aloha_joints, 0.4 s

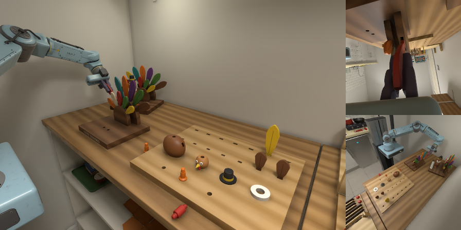R joints -57 70 -51 58 -27 104 80, 600 268 141, 0 -72 -69, 100 -1 1, 6. Torso joints 574. Base. Camera 146 -549 363, 69 62 -38, 66 -75 -1
[-0.990, 1.215, -0.891, 1.016, -0.475, 1.812, 1.397, 0.08, 0.574, 0.000, 0.000, 0.000]

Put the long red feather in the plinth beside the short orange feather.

[-0.999, 1.235, -0.898, 1.031, -0.484, 1.808, 1.409, 0.00, 0.574, 0.000, 0.000, 0.000]
